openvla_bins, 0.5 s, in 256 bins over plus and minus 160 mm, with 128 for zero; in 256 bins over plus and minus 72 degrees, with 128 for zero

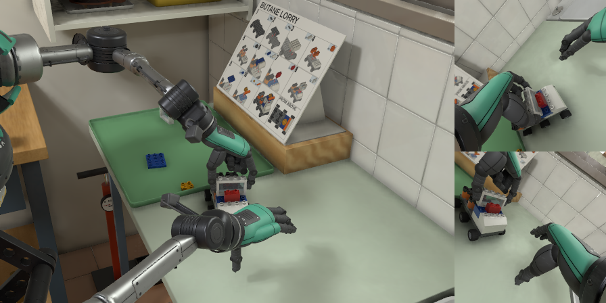R 57 174 932, 20 64 74, 68 -63 36, 96, tips 15 -12 123, 21 106 124, 4 106 125, -13 107 122, -28 104 102. L 12 70 1046, 0 88 48, -99 7 -14, 39, tips 12 -8 124, 17 -80 126, 6 -45 62, -10 -43 56, -22 -42 51. Base. Camera 674, 1 -87 -49

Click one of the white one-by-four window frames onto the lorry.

128 128 128 128 128 128 255 128 128 128 128 128 128 128 128 128 128 128 128 128 128 128 129 123 125 129 128 127 66 129 128 128 128 128 128 128 128 128 128 128 128 128 128 128 128 128 128
